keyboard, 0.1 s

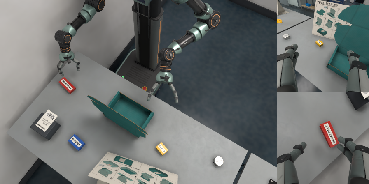R -479 1289 686, -6 89 -46, -88 -26 -39, 84, tips 0 -54 146, 12 47 147, -12 47 147. L 91 1159 439, -9 50 -86, -100 -5 8, 126, tips 0 75 145, 12 -74 147, -12 -74 147. Base. Camera 1390, -3 92 38, 100 3 0

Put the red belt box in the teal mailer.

R> a8 r2 s11 i3 q4 l2 x8 thumb 0 5 0 index 0 -5 0 middle 0 -5 0
